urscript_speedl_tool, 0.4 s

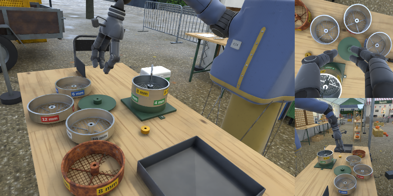R -147 245 704, -23 96 -15, -64 -4 76, 35, tips 0 -30 177, 15 29 178, -15 28 178. Camera 445, 4 46 88, 100 -9 0

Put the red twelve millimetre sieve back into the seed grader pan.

speedl(in_tool([0.164, 0.080, 0.150, 0.02, 0.08, 0.10]), a=5)
rq_move(196)
set_thumb([0.000, 0.000, 0.000])
set_index([0.000, 0.000, 0.000])
set_middle([0.000, 0.000, 0.000])
